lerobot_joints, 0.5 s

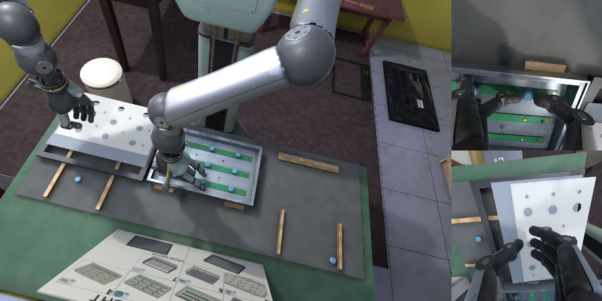R joints 112 60 -125 117 -71 2 -35, 450 -331 946, 1 0 -100, -100 0 -1, 10, tips 0 -15 145, 23 13 146, 0 13 146, -23 13 146. L joints 98 -1 -123 83 -58 11 -93, 515 -25 865, 0 1 -100, 3 -100 -1, 17, tips 0 20 129, 23 -91 138, 0 -15 131, -23 -86 141. Torso joints 771. Base. Camera 792 114 1608, -48 -1 -88, -21 97 11
{"right_j1.pos": 112.4, "right_j2.pos": 60.2, "right_j3.pos": -125.0, "right_j4.pos": 117.4, "right_j5.pos": -71.0, "right_j6.pos": 2.5, "right_j7.pos": -35.4, "right_grip.pos": 8, "right_thumb_x.pos": 0.0, "right_thumb_y.pos": -14.5, "right_thumb_z.pos": 144.8, "right_index_x.pos": 23.0, "right_index_y.pos": 13.0, "right_index_z.pos": 146.4, "right_middle_x.pos": 0.0, "right_middle_y.pos": 13.0, "right_middle_z.pos": 146.3, "right_ring_x.pos": -23.0, "right_ring_y.pos": 13.1, "right_ring_z.pos": 146.4, "left_j1.pos": 97.5, "left_j2.pos": -0.8, "left_j3.pos": -123.0, "left_j4.pos": 83.4, "left_j5.pos": -58.0, "left_j6.pos": 10.7, "left_j7.pos": -93.0, "left_grip.pos": 13, "left_thumb_x.pos": 0.0, "left_thumb_y.pos": 19.6, "left_thumb_z.pos": 129.0, "left_index_x.pos": 23.0, "left_index_y.pos": -91.5, "left_index_z.pos": 138.3, "left_middle_x.pos": 0.0, "left_middle_y.pos": -15.1, "left_middle_z.pos": 130.7, "left_ring_x.pos": -23.0, "left_ring_y.pos": -85.8, "left_ring_z.pos": 140.9, "t1.pos": 770.8, "forward.pos": 0.0, "left.pos": 0.0, "turn_left.pos": 0.0}

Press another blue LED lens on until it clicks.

{"right_j1.pos": 112.4, "right_j2.pos": 60.2, "right_j3.pos": -125.0, "right_j4.pos": 117.4, "right_j5.pos": -71.0, "right_j6.pos": 2.5, "right_j7.pos": -35.4, "right_grip.pos": 8, "right_thumb_x.pos": 0.0, "right_thumb_y.pos": -15.5, "right_thumb_z.pos": 145.4, "right_index_x.pos": 23.0, "right_index_y.pos": 13.6, "right_index_z.pos": 146.5, "right_middle_x.pos": 0.0, "right_middle_y.pos": 13.7, "right_middle_z.pos": 146.5, "right_ring_x.pos": -23.0, "right_ring_y.pos": 13.7, "right_ring_z.pos": 146.5, "left_j1.pos": 97.5, "left_j2.pos": -0.6, "left_j3.pos": -123.0, "left_j4.pos": 83.6, "left_j5.pos": -57.8, "left_j6.pos": 10.5, "left_j7.pos": -93.0, "left_grip.pos": 22, "left_thumb_x.pos": 0.0, "left_thumb_y.pos": 23.6, "left_thumb_z.pos": 129.0, "left_index_x.pos": 23.0, "left_index_y.pos": -101.8, "left_index_z.pos": 130.0, "left_middle_x.pos": 0.0, "left_middle_y.pos": -21.8, "left_middle_z.pos": 130.7, "left_ring_x.pos": -23.0, "left_ring_y.pos": -101.2, "left_ring_z.pos": 130.3, "t1.pos": 770.8, "forward.pos": 0.1, "left.pos": 0.0, "turn_left.pos": 0.0}
